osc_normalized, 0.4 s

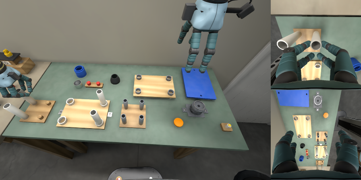R 426 -176 331, 0 0 -100, -100 9 0, 112, tips 19 -66 131, 19 66 131, -19 66 131, -19 -66 131. L 465 480 109, 0 0 -100, 100 -10 0, 21, tips 19 19 130, 19 -18 130, -19 -11 128, -19 11 128. Base. Camera 127 -2 555, 60 -2 -80, -4 -100 0

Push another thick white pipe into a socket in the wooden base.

[0.000, 0.000, 0.000, 0.000, 0.000, 0.000, -1.00, 0.000, 0.000, 0.000, 0.000, 0.000, 0.000, 0.000, 0.000, 0.000, 0.000, 0.000, 0.000, -0.004, -0.102, 0.214, 0.000, 0.000, 0.000, 0.87, 0.000, 0.024, 0.014, 0.000, -0.035, 0.013, 0.000, -0.034, 0.016, 0.000, 0.035, 0.016, 0.000, 0.000, 0.000]
